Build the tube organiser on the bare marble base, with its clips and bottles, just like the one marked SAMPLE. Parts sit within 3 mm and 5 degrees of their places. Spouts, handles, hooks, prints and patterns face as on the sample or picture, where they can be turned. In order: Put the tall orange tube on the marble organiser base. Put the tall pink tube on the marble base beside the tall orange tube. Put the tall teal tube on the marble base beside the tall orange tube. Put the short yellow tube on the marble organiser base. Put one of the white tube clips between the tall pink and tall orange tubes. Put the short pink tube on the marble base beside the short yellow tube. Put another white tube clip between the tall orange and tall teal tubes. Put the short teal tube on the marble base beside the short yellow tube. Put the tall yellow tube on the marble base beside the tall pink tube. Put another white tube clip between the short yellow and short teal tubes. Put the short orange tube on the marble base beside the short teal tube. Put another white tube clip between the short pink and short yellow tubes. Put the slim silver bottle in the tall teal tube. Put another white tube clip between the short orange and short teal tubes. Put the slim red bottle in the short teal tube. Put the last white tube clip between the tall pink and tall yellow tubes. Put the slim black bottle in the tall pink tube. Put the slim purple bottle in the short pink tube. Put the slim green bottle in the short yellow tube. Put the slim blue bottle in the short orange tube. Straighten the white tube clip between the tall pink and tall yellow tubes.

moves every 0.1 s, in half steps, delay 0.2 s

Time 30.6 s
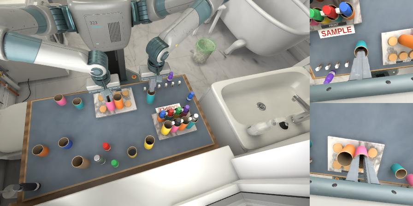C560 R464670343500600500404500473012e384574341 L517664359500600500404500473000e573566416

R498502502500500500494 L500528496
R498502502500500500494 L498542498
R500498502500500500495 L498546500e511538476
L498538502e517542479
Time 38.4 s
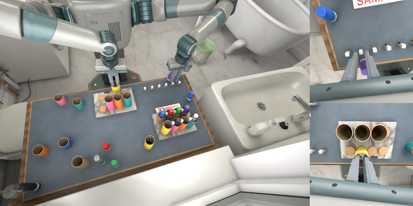C560 R470669363500600500401500486012e396566346 L552680388499600500404499473020e606597452

R498524502
hold
hold
hold
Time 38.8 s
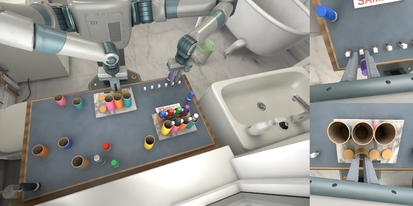C560 R470677363500600500401500486012e398569344 L553680388500600500404500473020e606597452

R496502504 L498504500
R496504506 L496514498
R496508508 L496526498
R496510506 L496532498
R498514504 L498530500
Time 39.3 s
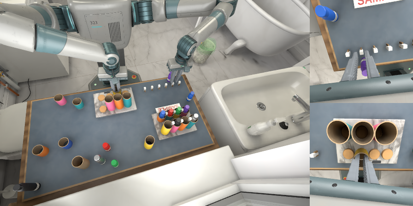C560 R470678364500600500401500486012e399569344 L552681388500600500404500473020e606597451

R498518502 L498522500
R498522502 L498512502
R498524502 L498504502
R496522502
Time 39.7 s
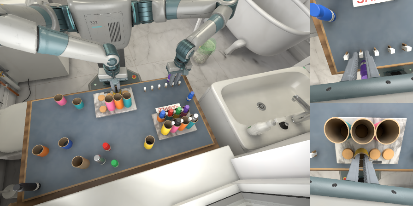C560 R470680364500600500401500486012e400571343 L552686388500600500404500473020e606599450

hold
R496516502 L498500500500500500480
hold
R496518502 L498498500
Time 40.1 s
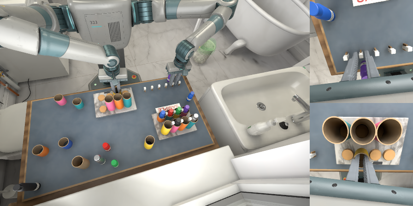C560 R470681364500600500401500486012e400571343 L552686388500600500404500473020e606600450

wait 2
R496510502
R496506502500500500494 L498496500
R496504502500500500494 L498484500
R496504502500500500494 L498472500
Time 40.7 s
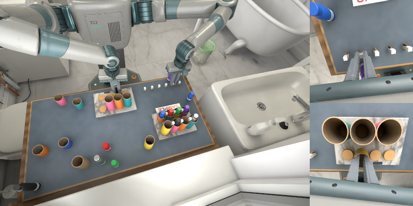C560 R470682364500600500401500486012e400572343 L552686388500600500404500473011e606600450

R498496502500500500495 L492456498
R498492502 L484448495
R498484502 L465444485e479458469
R498472500e496484510 L445446474
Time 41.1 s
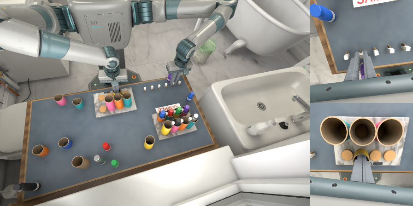C560 R470682364500600501401500486000e400572342 L552682387500600500404500473011e606597451

R498456500 L419444461
R494444502 L398442450
R484444499 L384444444
R468452497 L378446442e420434389
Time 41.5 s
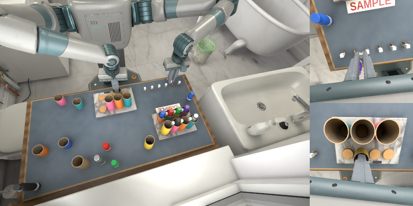C560 R470678364500600501401500486000e398568344 L543674383500600500404500473011e600588440

R446460492 L376452440e414438393
R422466487 L374454439
R396474484e385498512 L372456439
R379478480e365504515 L372458439
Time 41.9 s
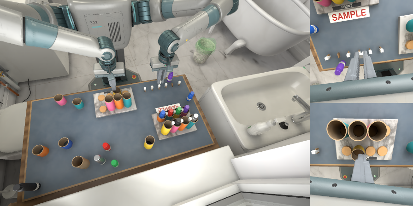C560 R465670363500600501401500486000e388566346 L525665373500600500404500473011e587577423

R367486477e353514521 L372462439
R361490477e347526525 L372466437
R359496477e345538530 L370470437
R359500477e345546536 L372472437
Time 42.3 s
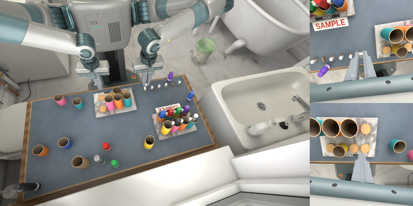C560 R446667360501600501401501486000e365567349 L504659363500600500404500473011e570571408

R361506479e348556543 L376478440
R363510479 L382484444
R367516479e354596545 L400494452
R373522479 L419504461
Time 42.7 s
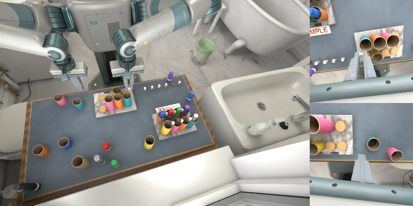C560 R423667356501600501401501486000e339576356 L484655352500600501404500473011e552568395

R389528482 L445514474
R410530487e415596535 L467522485
R438532492 L486518494
R462530495
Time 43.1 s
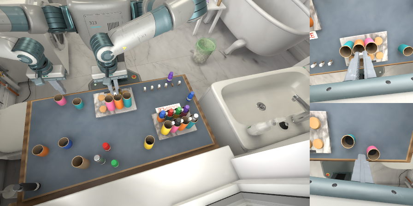C560 R403671352501600501401501486000e318592364 L471656346500600500404500473011e542570389

R480520497498500502500 L500502500
hold
R498502502
hold
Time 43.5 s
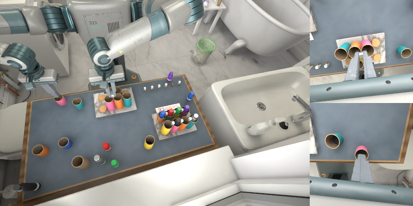C560 R397676351500600501401501486000e314599366 L470658345500600500404500473011e541571388

hold
hold
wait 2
R504496502 L504498504
hold
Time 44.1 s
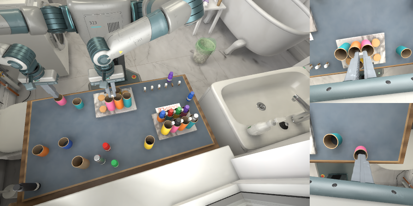C560 R396676351500600500401500486000e314599366 L469658345500600500404500473011e541571388

hold
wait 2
R502508502 L500502500
R504520504 L500506498
R504538504 L500510498
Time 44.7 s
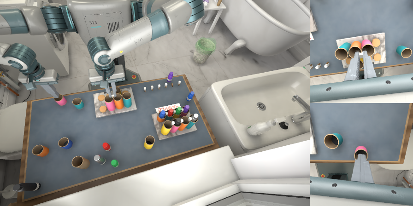C560 R397676351500600500401500486000e314599365 L470658345500600500404500473011e541571388

R504548502 L500512500
R502546502 L500514502
R500534502 L500518504
L502522504e494508492
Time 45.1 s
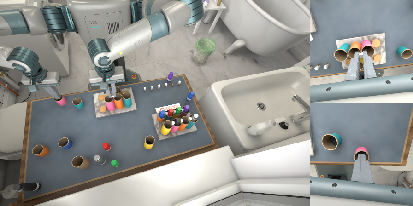C560 R397682351500600500401500486000e315601363 L470659345500600500404500473011e541572387

R502506502500500500517 L502524504
R502500502 L502520502
L500516502
hold
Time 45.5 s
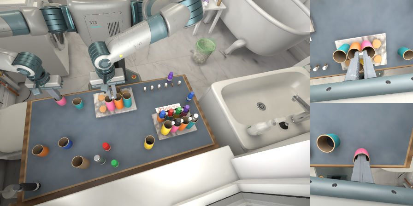C560 R397685351500600500401500486012e315602363 L470662345500600500404500473011e541573386

R502496502
R500488502
R502474502
R502454502e500476510
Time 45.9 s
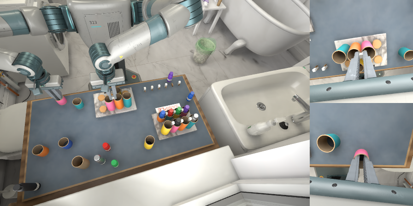C560 R397685351500600500401500486012e315602363 L470663345500600500404500473011e540573386

R508440502
R524438505
R540444507
R546458510
